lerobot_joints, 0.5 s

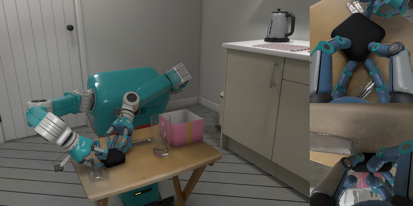R joints 113 72 -73 53 136 -93 -127, 656 -328 20, -2 65 -76, -74 50 45, 8, tips 0 -2 124, 19 0 91, 0 19 91, -19 0 91. L joints 145 10 -100 68 -108 38 23, 599 -255 25, 60 -55 -57, -19 -80 57, 30, tips 0 23 123, 31 0 124, 0 -20 122, -17 0 121. Torso joints 19. Camera 1464 -526 503, -85 42 -32, 45 89 -2
{"right_j1.pos": 112.7, "right_j2.pos": 71.6, "right_j3.pos": -73.5, "right_j4.pos": 53.0, "right_j5.pos": 135.9, "right_j6.pos": -92.9, "right_j7.pos": -126.8, "right_grip.pos": 6, "right_thumb_x.pos": 0.0, "right_thumb_y.pos": -2.5, "right_thumb_z.pos": 124.4, "right_index_x.pos": 19.2, "right_index_y.pos": 0.0, "right_index_z.pos": 91.2, "right_middle_x.pos": 0.0, "right_middle_y.pos": 19.0, "right_middle_z.pos": 91.1, "right_ring_x.pos": -19.2, "right_ring_y.pos": 0.0, "right_ring_z.pos": 90.9, "left_j1.pos": 145.4, "left_j2.pos": 10.4, "left_j3.pos": -99.8, "left_j4.pos": 68.3, "left_j5.pos": -107.5, "left_j6.pos": 38.3, "left_j7.pos": 23.1, "left_grip.pos": 24, "left_thumb_x.pos": 0.0, "left_thumb_y.pos": 23.3, "left_thumb_z.pos": 122.7, "left_index_x.pos": 31.0, "left_index_y.pos": 0.0, "left_index_z.pos": 124.1, "left_middle_x.pos": 0.0, "left_middle_y.pos": -20.1, "left_middle_z.pos": 121.6, "left_ring_x.pos": -16.8, "left_ring_y.pos": 0.0, "left_ring_z.pos": 121.2, "t1.pos": 18.8}

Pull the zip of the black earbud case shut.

{"right_j1.pos": 111.4, "right_j2.pos": 76.7, "right_j3.pos": -73.3, "right_j4.pos": 62.2, "right_j5.pos": 137.3, "right_j6.pos": -89.7, "right_j7.pos": -124.4, "right_grip.pos": 3, "right_thumb_x.pos": 0.0, "right_thumb_y.pos": 2.6, "right_thumb_z.pos": 121.9, "right_index_x.pos": 19.3, "right_index_y.pos": 0.0, "right_index_z.pos": 91.1, "right_middle_x.pos": 0.0, "right_middle_y.pos": 19.1, "right_middle_z.pos": 91.0, "right_ring_x.pos": -19.5, "right_ring_y.pos": 0.0, "right_ring_z.pos": 90.5, "left_j1.pos": 144.6, "left_j2.pos": 9.9, "left_j3.pos": -99.8, "left_j4.pos": 67.5, "left_j5.pos": -106.2, "left_j6.pos": 38.3, "left_j7.pos": 22.0, "left_grip.pos": 12, "left_thumb_x.pos": 0.0, "left_thumb_y.pos": 19.1, "left_thumb_z.pos": 121.3, "left_index_x.pos": 18.3, "left_index_y.pos": 0.0, "left_index_z.pos": 120.9, "left_middle_x.pos": 0.0, "left_middle_y.pos": -16.9, "left_middle_z.pos": 121.1, "left_ring_x.pos": -16.5, "left_ring_y.pos": 0.0, "left_ring_z.pos": 121.1, "t1.pos": 18.2}
